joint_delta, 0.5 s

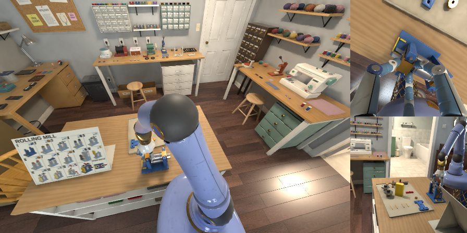R joints -45 23 -11 122 13 36 114, 361 237 126, -3 5 -100, 1 -100 -5, 30, tips 0 -28 150, 17 12 147, -17 12 147. Torso joints 578. Base. Camera 20 137 784, 69 -12 -72, -17 -98 0

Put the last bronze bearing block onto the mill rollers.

R500500500500500500500506t500484499i499494499m500497499 B500500500
